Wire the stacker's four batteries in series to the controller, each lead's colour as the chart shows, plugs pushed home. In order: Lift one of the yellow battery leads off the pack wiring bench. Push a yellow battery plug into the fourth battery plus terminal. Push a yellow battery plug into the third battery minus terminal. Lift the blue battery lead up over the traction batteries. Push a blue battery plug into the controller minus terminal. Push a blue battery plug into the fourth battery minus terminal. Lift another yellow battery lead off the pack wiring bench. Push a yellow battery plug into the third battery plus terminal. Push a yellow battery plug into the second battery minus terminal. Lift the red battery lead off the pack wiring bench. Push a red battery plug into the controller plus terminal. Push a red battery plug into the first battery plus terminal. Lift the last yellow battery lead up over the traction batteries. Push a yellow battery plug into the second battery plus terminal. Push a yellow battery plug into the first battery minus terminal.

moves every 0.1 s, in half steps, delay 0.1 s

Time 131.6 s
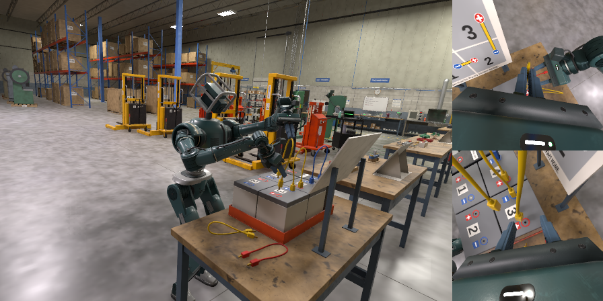C512 R567583529555576533552500414049e467568513 L576539537507569428401500490006e572537643

hold
hold
hold
hold
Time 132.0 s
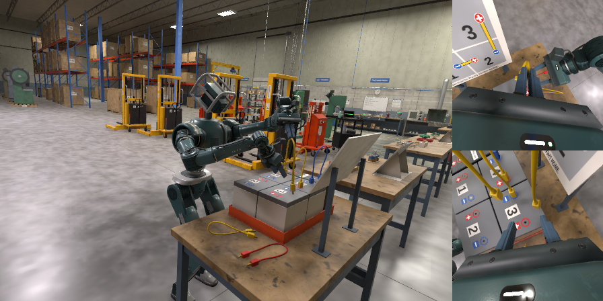C512 R567583529555576533552500414049e467568513 L576539537507569428401500490006e572537643

hold
hold
hold
hold
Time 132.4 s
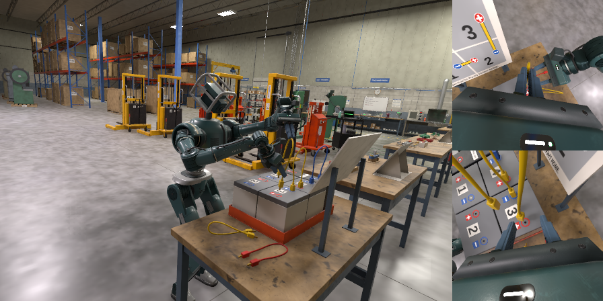C512 R567583529555576533552500414049e467568513 L576539537507569428401500490006e572537643

hold
hold
hold
hold
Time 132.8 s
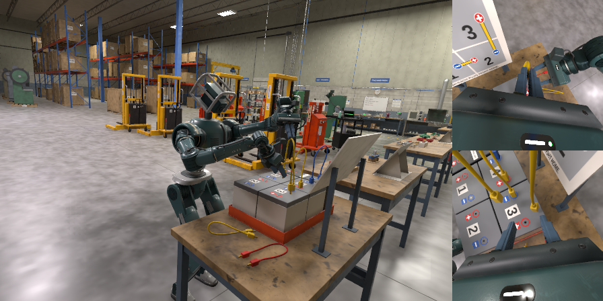C512 R567583529555576533552500414049e467568513 L576539537507569428401500490006e572537643

hold
hold
hold
hold
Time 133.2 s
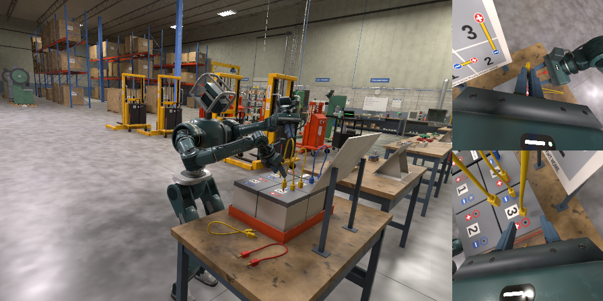C512 R567583529555576533552500414049e467568513 L576539537507569428401500490006e572537643

hold
hold
hold
hold
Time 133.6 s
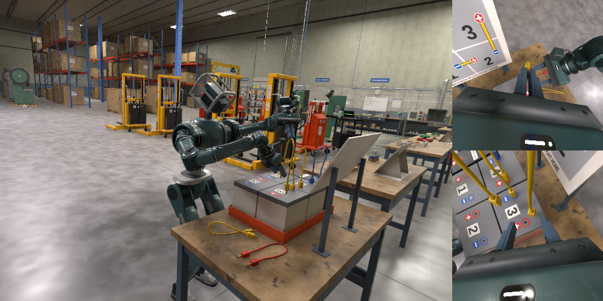C512 R567583529555576533552500414049e467568513 L576539537507569428401500490006e572537643

hold
hold
hold
hold
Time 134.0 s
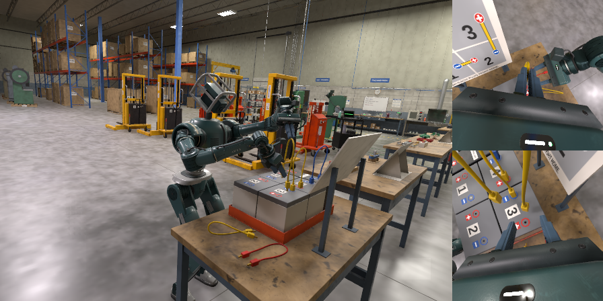C512 R567583529555576533552500414049e467568513 L576539537507569428401500490006e572537643

hold
hold
hold
hold
